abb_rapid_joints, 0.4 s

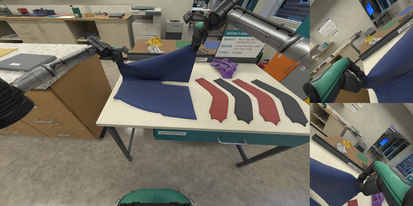R joints 104 36 -78 70 51 -59 43, 765 -205 1044, 34 -2 -94, 94 -4 34, 0, tips 17 35 125, 21 49 125, 8 50 126, -12 47 122, -28 49 109. L joints 93 33 -79 61 49 -42 38, 796 210 932, 35 -1 -94, -94 4 -35, 1, tips 16 -34 125, 22 -51 126, 6 -50 126, -12 -47 122, -28 -49 109. Torso joints 187. Base. Head 0 35. Camera 173 0 1231, 68 0 -73, 0 -100 0
T_ROB_R: MoveAbsJ [104.3,35.8,-78.3,70.2,51.3,-58.6,43.5], vmax, fine, tool0;
T_ROB_R: g_MoveTo 0.0;
T_ROB_R: Set_thumb [17.0,34.7,124.7];
T_ROB_R: Set_index [21.4,48.8,125.2];
T_ROB_R: Set_middle [8.2,49.7,125.6];
T_ROB_R: Set_ring [-12.4,46.8,122.0];
T_ROB_R: Set_little [-27.8,48.7,109.4];
T_ROB_L: MoveAbsJ [93.2,32.8,-78.6,60.8,49.3,-42.3,37.8], vmax, fine, tool0;
T_ROB_L: g_MoveTo 0.8;
T_ROB_L: Set_thumb [15.8,-34.5,124.7];
T_ROB_L: Set_index [21.5,-50.5,125.7];
T_ROB_L: Set_middle [6.2,-50.0,126.1];
T_ROB_L: Set_ring [-12.5,-47.3,122.2];
T_ROB_L: Set_little [-27.7,-48.8,109.4];
Set_torso [186.7];
Set_base [0.0,0.0,0.0];
Set_head [0.0,35.5];

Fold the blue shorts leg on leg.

T_ROB_R: MoveAbsJ [104.0,36.2,-78.4,71.0,51.1,-58.6,43.9], vmax, fine, tool0;
T_ROB_R: Set_thumb [20.1,74.1,104.7];
T_ROB_R: Set_index [18.2,27.1,113.9];
T_ROB_R: Set_middle [5.2,38.7,119.5];
T_ROB_R: Set_ring [-12.4,46.7,122.0];
T_ROB_R: Set_little [-27.7,48.7,109.4];
T_ROB_L: MoveAbsJ [93.2,33.0,-78.6,61.0,49.1,-42.3,38.1], vmax, fine, tool0;
T_ROB_L: g_MoveTo 0.0;
T_ROB_L: Set_thumb [20.3,-74.5,104.0];
T_ROB_L: Set_index [18.2,-26.7,114.1];
T_ROB_L: Set_middle [4.8,-38.3,119.4];
T_ROB_L: Set_ring [-12.4,-47.8,121.9];
T_ROB_L: Set_little [-27.5,-48.4,109.3];
Set_base [-0.1,0.0,0.0];
